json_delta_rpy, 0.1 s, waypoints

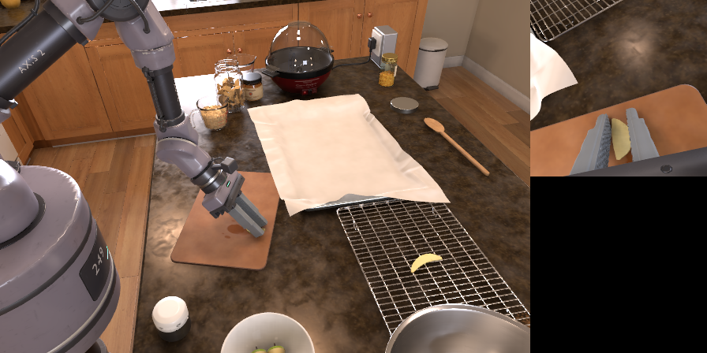R 492 75 24, 56 -24 -79, -40 -92 0, 21. Camera 439 -565 676, 9 78 -62, 99 -16 -5

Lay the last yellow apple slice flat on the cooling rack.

{"arm": {"position": {"x": 0.5, "y": -0.1, "z": 7.0}, "rotation": {"roll": 0.3, "pitch": 0.0, "yaw": 0.1}, "grip": 0.16}}
